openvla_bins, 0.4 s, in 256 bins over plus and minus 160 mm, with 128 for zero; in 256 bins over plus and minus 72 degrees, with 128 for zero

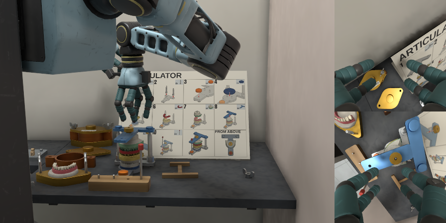R -90 10 1157, 3 98 19, 51 -17 84, 39, tips 19 -28 131, 19 27 131, -19 27 131, -19 -28 131. L -169 -137 1409, 32 67 67, 78 21 -59, 49, tips 18 33 116, 19 -33 116, -19 -32 116, -19 32 116. Base. Camera 398, -1 -98 -19

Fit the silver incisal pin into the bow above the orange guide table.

147 153 65 136 131 140 87 128 128 128 128 128 128 128 128 128 128 128 128 128 128 128 128 128 128 113 128 128 128 128 128 128 128 128 128 128 128 128 128 128 128
